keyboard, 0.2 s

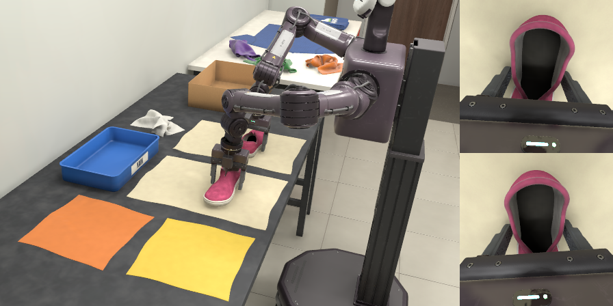R 128 825 1700, -5 100 1, -95 -5 31, 80. L 38 824 1414, -5 100 2, 97 5 -23, 80. Base. Camera 845, 3 45 89, 100 -6 0

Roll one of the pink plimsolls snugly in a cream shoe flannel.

R> a1 r29 s1 L> d1 r28
